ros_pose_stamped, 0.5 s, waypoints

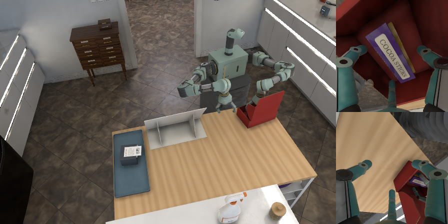R 444 -247 148, 0 21 -98, 0 98 21, 100, tips 0 -58 147, 50 29 147, -50 29 146. L 481 -4 57, 0 0 -100, 100 1 0, 121, tips 0 69 146, 60 -34 147, -59 -34 146. Base. Camera 1441 -966 1370, -67 19 -72, 35 93 -8
right_pose: {position: {x: 0.4443, y: -0.2475, z: 0.1475}, orientation: {x: 0.000, y: -0.994, z: -0.106, w: 0.000}}
right_gripper: {position: 0.0998}
right_thumb: {thumb_x: 0.0000, thumb_y: -0.0581, thumb_z: 0.1468}
right_index: {index_x: 0.0502, index_y: 0.0287, index_z: 0.1470}
right_middle: {middle_x: -0.0499, middle_y: 0.0291, middle_z: 0.1464}
left_pose: {position: {x: 0.4813, y: -0.0035, z: 0.0569}, orientation: {x: 0.705, y: 0.709, z: 0.002, w: 0.000}}
left_gripper: {position: 0.1211}
left_thumb: {thumb_x: 0.0000, thumb_y: 0.0686, thumb_z: 0.1462}
left_index: {index_x: 0.0598, index_y: -0.0343, index_z: 0.1466}
left_middle: {middle_x: -0.0591, middle_y: -0.0340, middle_z: 0.1462}
base: {forward: 0.0000, left: 0.0000, turn_left: 0.000}

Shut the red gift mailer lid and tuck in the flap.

right_gripper: {position: 0.0999}
right_thumb: {thumb_x: 0.0000, thumb_y: -0.0580, thumb_z: 0.1468}
right_index: {index_x: 0.0501, index_y: 0.0286, index_z: 0.1470}
right_middle: {middle_x: -0.0498, middle_y: 0.0296, middle_z: 0.1463}
left_pose: {position: {x: 0.4802, y: -0.0028, z: 0.0767}, orientation: {x: 0.699, y: 0.715, z: -0.006, w: 0.003}}
left_gripper: {position: 0.1199}
left_thumb: {thumb_x: 0.0000, thumb_y: 0.0684, thumb_z: 0.1457}
left_index: {index_x: 0.0595, index_y: -0.0341, index_z: 0.1467}
left_middle: {middle_x: -0.0599, middle_y: -0.0343, middle_z: 0.1459}
base: {forward: 0.0000, left: 0.0001, turn_left: 0.000}
